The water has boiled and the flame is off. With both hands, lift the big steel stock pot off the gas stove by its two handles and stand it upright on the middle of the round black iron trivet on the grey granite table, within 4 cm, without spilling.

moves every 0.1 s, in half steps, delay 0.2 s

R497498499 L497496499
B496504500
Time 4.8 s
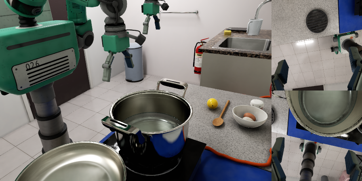C526 R483561407500600500447500415116e403479392 L518546508500600500447500415116e437468489

B488513500
B480523500
B477526500
R501494518 B482521500
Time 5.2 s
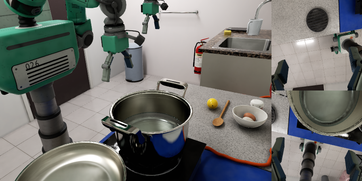C526 R480561414500600501447501415116e402479398 L515545515500600501447501415116e436468496

B492510500
hold
hold
hold
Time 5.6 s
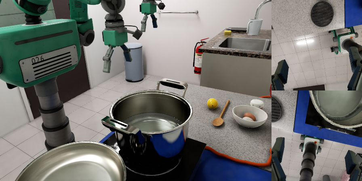C526 R482561423499600499447499415116e401479406 L517547524499600499447499415116e435468504

L485490495
hold
hold
hold
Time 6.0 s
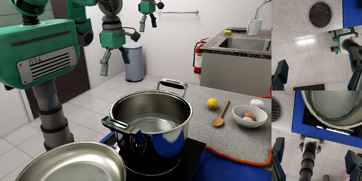C526 R479561419500600500447501415116e400479404 L514545520500600500447501415116e434468502

hold
hold
E503498
E520486
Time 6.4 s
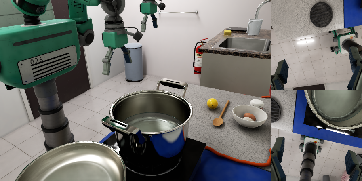C526 R481561422500600500447500415116e401479406 L516546522500600500447500415116e435468503

E546468
E567454
E569452
E549466
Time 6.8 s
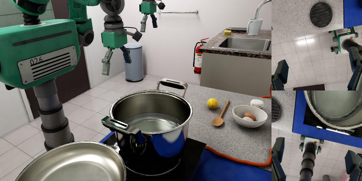C526 R480561421500600500447500415116e401479405 L515546522500600500447500415116e435468503

hold
hold
hold
hold
